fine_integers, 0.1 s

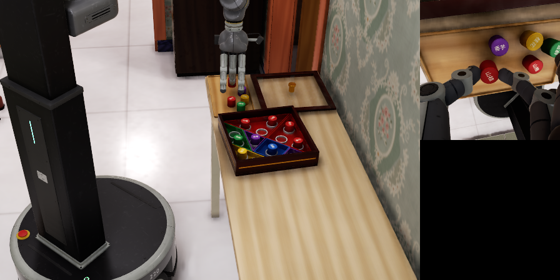R 506 -249 746, -12 -9 -99, -81 -57 15, 23, tips 0 -25 176, 30 99 175, 0 22 178, -30 105 172. Base. Camera -956 -1279 1814, 63 49 -60, 61 -79 0
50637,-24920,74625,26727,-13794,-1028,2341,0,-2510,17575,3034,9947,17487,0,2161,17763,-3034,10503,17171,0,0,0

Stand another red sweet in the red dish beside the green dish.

48246,-28423,77815,26954,-13321,-993,888,0,-1534,17286,3034,9906,17513,0,683,17282,-3034,10103,17371,0,0,-5
